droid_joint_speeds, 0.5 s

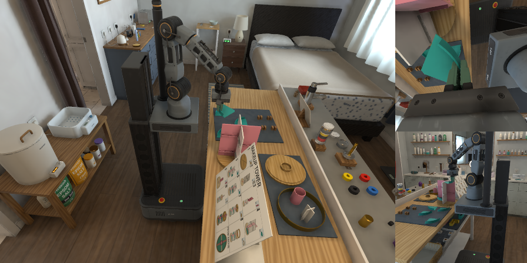R joints 25 -13 140 0 53 64, 292 -109 276, 0 1 -100, -100 0 0, 4. Torso joints 579. Base. Camera 179 -1075 900, 0 77 -64, 100 3 3

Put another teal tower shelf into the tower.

[0.71, 0.28, -0.39, -0.01, 0.10, -1.22, 1.00, 0.000, 0.000, 0.000, 0.000]
